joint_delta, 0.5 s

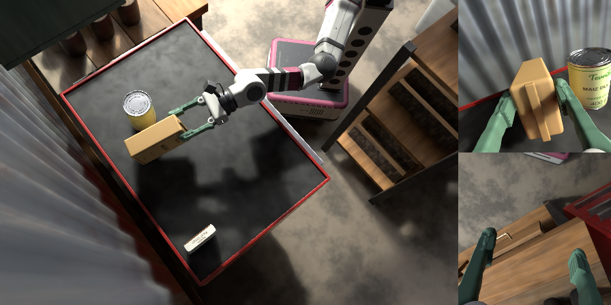R joints 96 1 26 -160 115 -154, 542 30 34, 0 0 -100, 0 100 0, 100. L joints 14 80 69 38 -25 -142, 506 736 107, 83 52 -18, 53 -85 -1, 53. Torso joints 641. Camera 371 1112 1030, 0 -33 -95, -99 -11 4

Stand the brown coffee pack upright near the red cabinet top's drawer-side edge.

R494500513500507502500 L404608519449361687490
